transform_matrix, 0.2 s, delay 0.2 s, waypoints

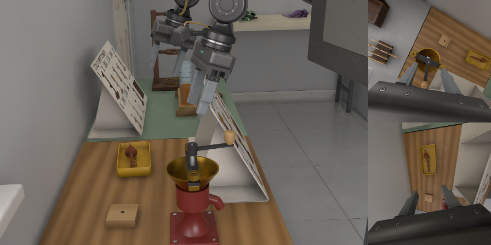R 471 -331 313, 31 -6 -95, -95 -2 -31, 58. L 460 -27 315, 32 0 -95, 2 -100 0, 58. Base. Camera 683 793 618, -21 -90 -38, -97 24 -3
right matrix: 0.000 -0.951 0.310 0.471 -0.998 -0.019 -0.057 -0.331 0.060 -0.310 -0.949 0.313; gripper: 0.058
left matrix: 0.948 0.024 0.318 0.460 0.024 -1.000 0.003 -0.027 0.318 0.005 -0.948 0.315; gripper: 0.058
base: 0.000 0.000 0.000

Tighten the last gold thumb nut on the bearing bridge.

right matrix: 0.000 -0.951 0.310 0.471 -0.998 -0.019 -0.057 -0.331 0.060 -0.310 -0.949 0.312
left matrix: 0.951 0.034 0.307 0.459 0.034 -0.999 0.005 -0.027 0.307 0.006 -0.952 0.318
